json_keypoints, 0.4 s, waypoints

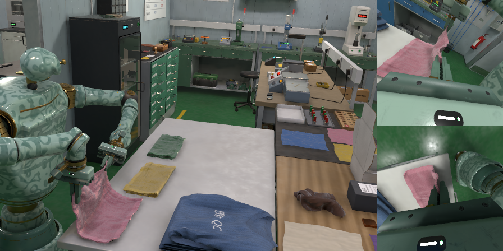R 412 -264 937, -5 0 -100, -100 -1 5, 3. L 403 -22 940, 6 -98 -20, -97 -11 22, 3. Base. Camera 974 -1238 1599, -18 92 -34, 98 21 5
{"right": {"points": [417.2, -263.9, 1056.5, 423.1, -263.6, 936.1, 400.3, -263.8, 937.2]}, "left": {"points": [395.3, 95.7, 963.5, 391.7, -22.9, 942.2, 414.0, -20.4, 937.1]}, "base": [0.0, 0.0, 0.000]}

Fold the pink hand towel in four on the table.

{"right": {"points": [436.9, -264.6, 1050.4, 435.7, -264.6, 930.0, 415.5, -264.7, 931.9]}, "left": {"points": [409.9, 94.7, 962.7, 403.8, -23.2, 939.1, 422.5, -21.1, 932.2]}, "base": [0.0, 0.1, 0.000]}
